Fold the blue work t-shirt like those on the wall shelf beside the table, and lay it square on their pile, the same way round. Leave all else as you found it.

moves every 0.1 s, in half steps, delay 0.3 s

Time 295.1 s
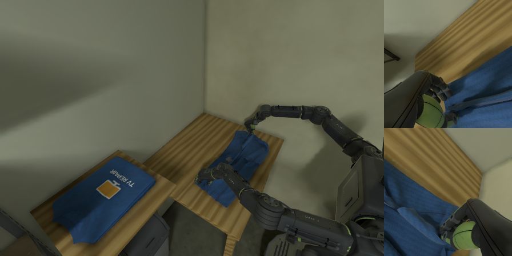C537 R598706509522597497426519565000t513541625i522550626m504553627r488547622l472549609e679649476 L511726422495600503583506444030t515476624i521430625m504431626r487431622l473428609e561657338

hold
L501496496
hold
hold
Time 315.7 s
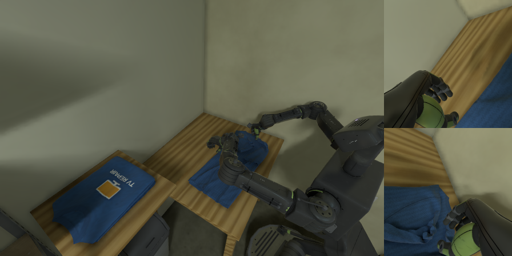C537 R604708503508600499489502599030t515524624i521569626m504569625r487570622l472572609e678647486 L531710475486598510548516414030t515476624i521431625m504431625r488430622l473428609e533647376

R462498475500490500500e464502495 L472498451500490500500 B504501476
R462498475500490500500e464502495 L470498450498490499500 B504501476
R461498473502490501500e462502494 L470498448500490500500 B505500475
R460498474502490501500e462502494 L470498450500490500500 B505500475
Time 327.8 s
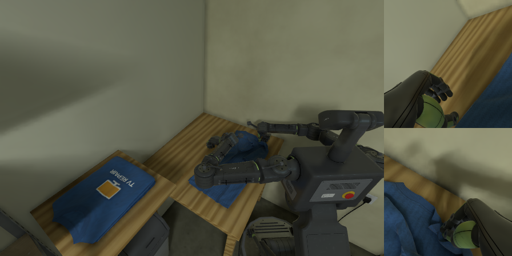C537 R620731516495600505567499574000t513546624i521550626m503546625r487547622l472549609e678673468 L531711475486599510549515414030t515476624i521431625m504431625r488430622l473428609e509663384

R517488506494500504500
R513490504496500505500
R508492502
hold
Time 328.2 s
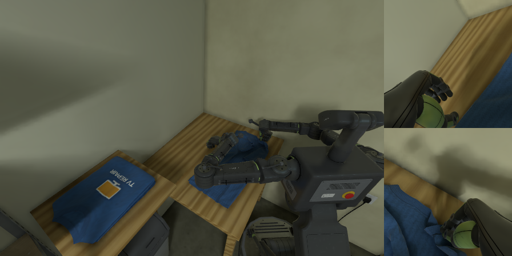C537 R623729517493600502568503573000t513546624i521550626m503546625r487547622l472549609e680672469 L531711475486599510549515414030t515476624i521431625m504431625r488430622l473428609e509663384

Rt502497501i499500500m501504500r500504500l500504500
R503498499
hold
Rt501508497i500494497m500500499
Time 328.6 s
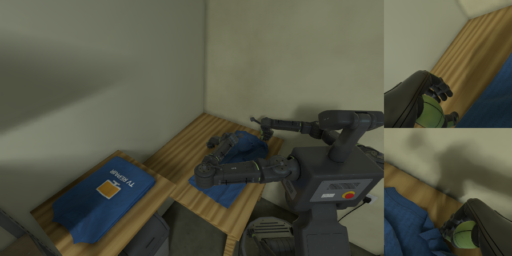C537 R625727518491600500568506573000t513546624i521550626m503546625r487547622l472549609e683671469 L531711475486599510549515414030t515476624i521431625m504431625r488430622l473428609e509663384

hold
Rt501506498i500495498m500499500
Rt501503499i499497499
Rm500499500
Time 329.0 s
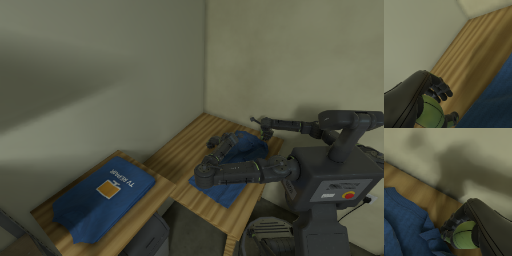C537 R625727518491600500568506573000t514543624i521552626m504550625r487551622l472553609e683671469 L531711475486599510549515414030t515476624i521431625m504431625r488430622l473428609e509663384

Rt500502499i500497499
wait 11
R501492490503500497500
R502488482506500494500t500497500i500502500m500505500r500505500l499505501
R503488478509500492500t500485501i501513501m500513501r500510500l499515501
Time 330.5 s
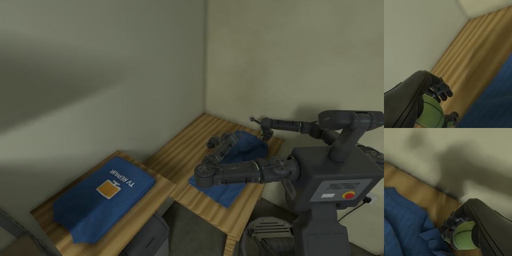C537 R625727518491600500568506573000t514544624i522552626m504550625r487551622l472553609e683671469 L531711475486599510549515414030t515476624i521431625m504431625r488430622l473428609e509663384

R503490478509498492500t500479501i500519501m499522501r500521500l500518501
R502494480509498492500t500478500i499518500m501516500r500517500l501517499
R500500481506500494500i499512499m501512500r501510500l501510499
R499508483503500497500i499506499m501506500r500506500l501507499
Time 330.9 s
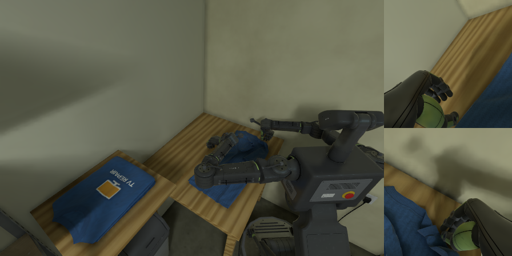C537 R625726516494600503568502573000t514542624i522553626m504552625r487553622l472555610e683671470 L531711475486599510549515414030t515476624i521431625m504431625r488430622l473428609e509663384

R500512485t501499500i499502499m500504500
R503512490l500502500
R502512494
R501510496
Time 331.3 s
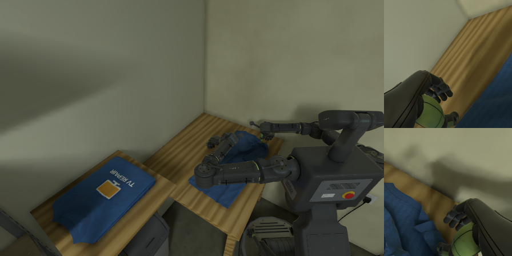C537 R625726512499600509567494574039t514519624i522574626m504573626r488572622l472575609e682671469 L531711475486599510549515414030t515476624i521431625m504431625r488430622l473428609e509663384

R501506498
R503504499
R503502499
hold
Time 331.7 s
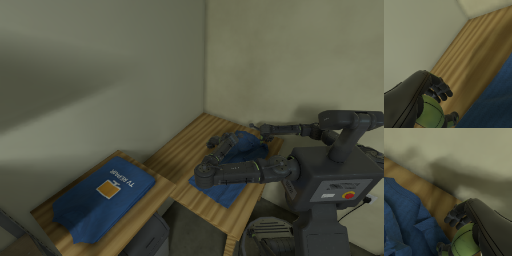C537 R625729510499600509567494574040t515520624i521574625m504575625r487575622l472577609e682673469 L531711475486599510549515414030t515476624i521431625m504431625r488430622l473428609e509663384

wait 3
R503500499
R504500501
R505500504
R509498505
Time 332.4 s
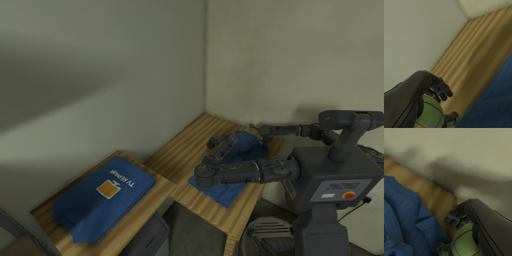C537 R625730510499600508567494574040t515520624i521574625m504575625r487575622l472577609e682674469 L531711475486599510549515414030t515476624i521431625m504431625r488430622l473428609e509663384

R511498506503500499500
R512498508
R516498509503500497500
R519496512505502497500e508488502
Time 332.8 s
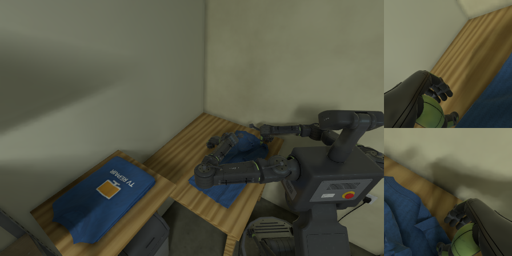C537 R625731511499600508567494574040t515519624i521574625m504575625r487575622l472577609e682674469 L531711475486599510549515414030t515476624i521431625m504431625r488430622l473428609e509663384

R519496512505502497500e508488502
R517496512505500497500
R511498506
hold
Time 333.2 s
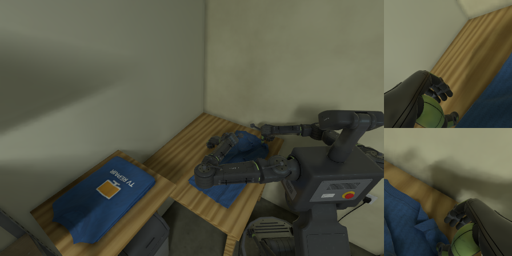C537 R629730514501599511567491573040t515519624i521574625m504575625r487575622l472577609e684673469 L531711475486599510549515414030t515476624i521431625m504431625r488430622l473428609e509663384

Rt499500500
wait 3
R504498501t500505500i500495500m500495500r500495500l500496500
R507498504501500498500e499514497
R510498507503500499500t500501500i501500500m500499500r500494500l500494500e505516497
R511498510503500499500t501508498i500497499m500498499r500495500l500494500e503510499
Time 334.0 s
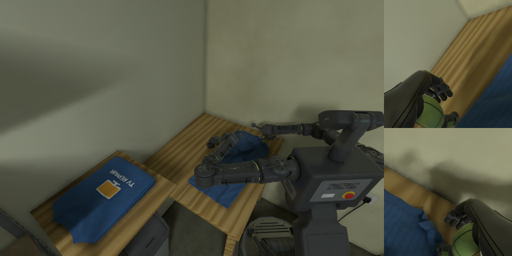C537 R631730516502599513567489573040t515519624i521574625m504575625r487575622l472577609e685672470 L531711475486599510549515414030t515476624i521431625m504431625r488430622l473428609e509664384

R515498511503500499500t500501500i501500500m500499500r500499500l500498500e502506501
R515498511503502499500t501508499i500495500m500497500r500497500l500496500
R513498511503500499500t501513497i500493499m500496499
R513498511503500499500t501518495i499490498m500494498r500496500l500496500
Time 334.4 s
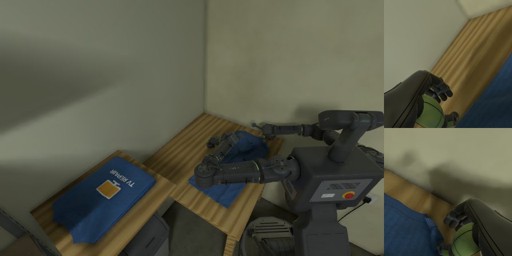C537 R632730518503599514567487573033t515523624i521571625m504571625r487568622l472571609e686674470 L531711475486599510549515414030t515476624i521431625m504431625r488430622l473428609e509663384

R515498511503500499500t499494501i500503500m500501500r500504500l500504500
R515498511503500499500t499488503e503486503
R513498511
R513496511502500501500i500502501
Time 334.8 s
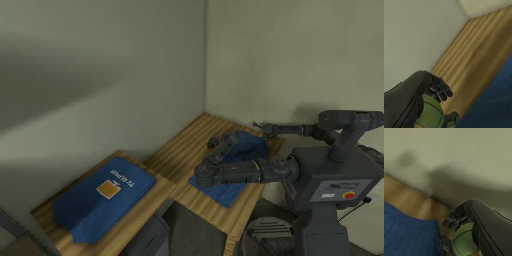C537 R635730520505599515567485573013t516536621i521563624m504566624r487565622l472567609e688675470 L531711475486599510549515414030t515476624i521431625m504431625r488430622l473428609e509663384

R512498508
R511498506
R506498502
hold
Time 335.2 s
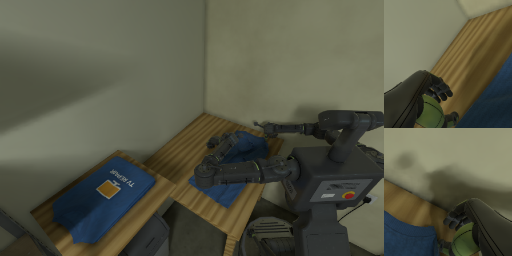C537 R638730523505598517567484573029t515525624i521569625m504569625r487570622l472572609e689673470 L531711475486599510549515414030t515476624i521431625m504431625r488430622l473428609e509664384

R501498498
hold
hold
R503492499t500495500i500505500m500505500r500505500l500505500 L507496523498508499500
R503484497497500501500 L512494548496516499500
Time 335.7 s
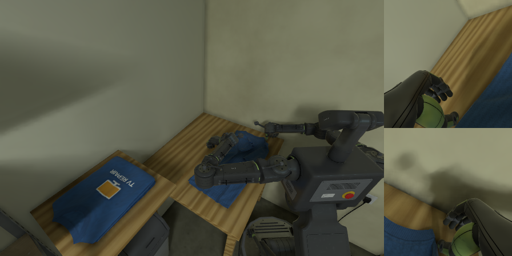C537 R639730524505598517567484573029t515525624i521569626m504569625r487570622l472572609e690673470 L531711475486599510549515414030t515476624i521431625m504431625r488430622l473428609e509664384

R503480497495500503500 L516494560494522498500
R503480497495500503500t500498500 L518494561494524498500
R503478497497500503500 L521494564494524498500
R502476492496500505500 L525494565495524496500
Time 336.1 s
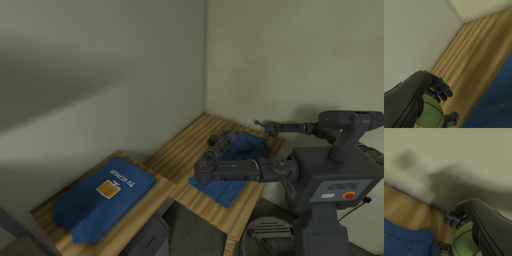C537 R639729524505599516567485573038t515521624i521573626m504573625r487575622l472576609e690672470 L532710482488599508542513410030t515476624i521431625m504431625r488430622l473428609e508662389

R502478492494500504500 L528494568493526496500
R503480490494500504500 L532494569492528498500e516472568
R503482490492500504500 L536496571494528498500
R502482488492498506500 L538494571495528496500
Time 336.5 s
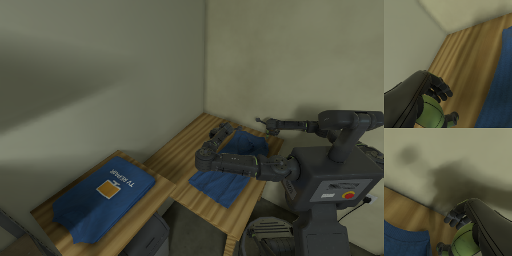C537 R639724523502599512567490573039t515520624i521574626m504574625r487575622l472577609e692670471 L537710496491599505525507403030t515476624i521431625m504431625r488430622l473428609e509657401

R498484480491498508500 L543496569493530496500
R495486475491500508500 L547496568493530496500
R493488470491500508500 L552498567495530496500
R490490467491500508500 L554500566497530497500e544496573
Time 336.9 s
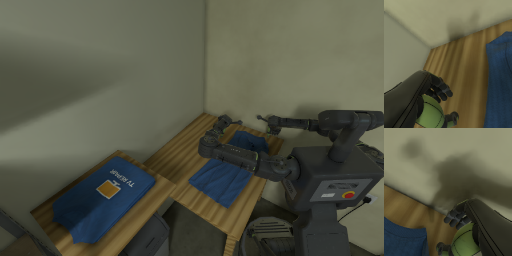C537 R639721521498600507567497574039t515520624i521574626m504574625r487575622l472577609e694668471 L545710512494600501503501400030t515476624i521431625m504431625r488430622l473428609e514652417

R490492465492500506500 L557504563499530497500e548500572
R490492465492498506500 L563504560499530497500e552506567
R490494467494498506500e499486502 L564506554499530497500
R492496472494500504500e499476502 L564508550498528499500
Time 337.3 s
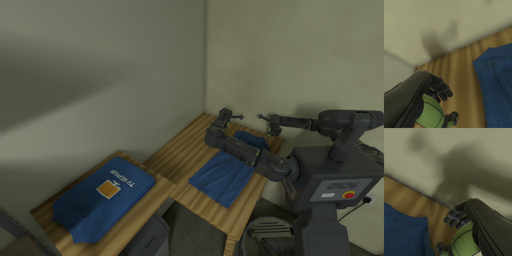C537 R636719514492600500567505574039t515520624i521574626m504574625r487575622l472577609e696668471 L556710527496600497480497402030t515476624i521431625m504431625r488430622l473428609e523650433

R495494484e497480501 L561508547498526499500
Re496494501 L558512542498524499500
L557514533498520499500
L557514527500516500500
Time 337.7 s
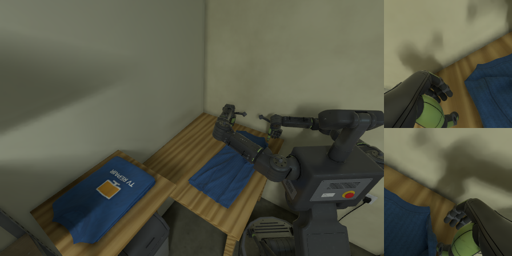C537 R634718508489599496566511574039t515520624i521574626m504574625r487575622l472577609e697666471 L569712540497600496460495409030t515476624i521431625m504431625r488430622l473428609e535652447

L556516522500512500500
L551516517500510500500
L531508508500506500500
L510500501
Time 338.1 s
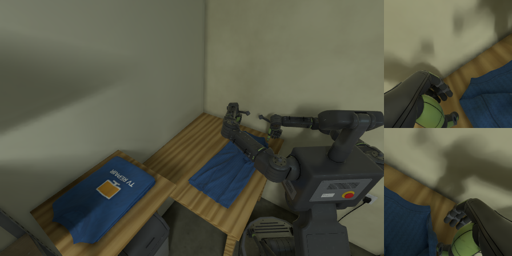C537 R634718508489599495566511574039t515520624i521574626m504574625r487575622l472577609e696665471 L581716547497600495447494415030t515476624i521431625m504431625r488430622l473428609e548657457

hold
L501498496
hold
hold
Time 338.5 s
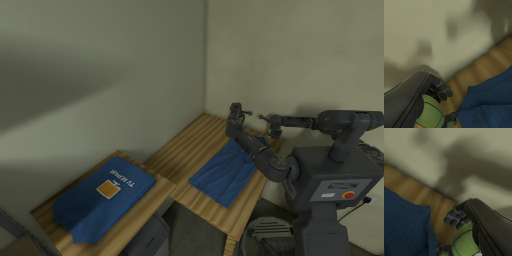C537 R634718508489599495566511574039t515520624i521574626m504574625r487575622l472577609e696665471 L587718549497600494444493417030t515476624i521431625m504431625r488430622l473428609e554660461

L505496497
hold
hold
L503498497
hold
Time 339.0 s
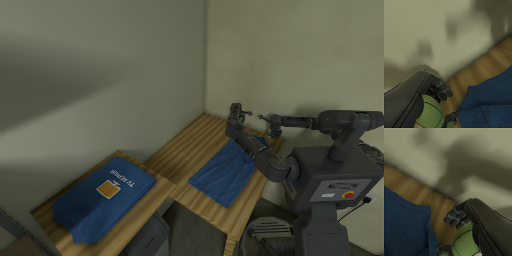C537 R634718508489599495566511574039t515520624i521574626m504574625r487575622l472577609e696665471 L587718549497600495444494417030t515476624i521431625m504431625r488430622l473428609e554660461

hold
R504504501505500497500
R507510504508500494500
R507514504511500493500
R507516504513502494500
R505518504513502494500
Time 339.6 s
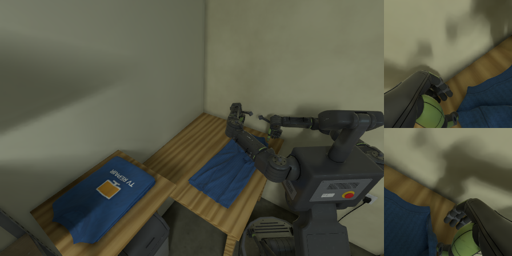C537 R634719508490599498566508574039t515520624i521574626m504574625r487575622l472577609e696665471 L587718549497600495444494417030t515476624i521431625m504431625r488430622l473428609e554660461

R504518501513502492500
R503518499511500491500
R503520497510500495500
R503520497510500495500
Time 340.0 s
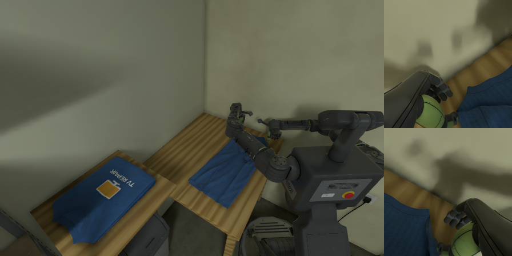C537 R635722510495600505567500574039t515520624i521574626m504574625r487575622l472577609e695667471 L587718549497600495444494417030t515476624i521431625m504431625r488430622l473428609e554660461

R503516497508500494500
R508510496506502496500
R513506498
R521504499
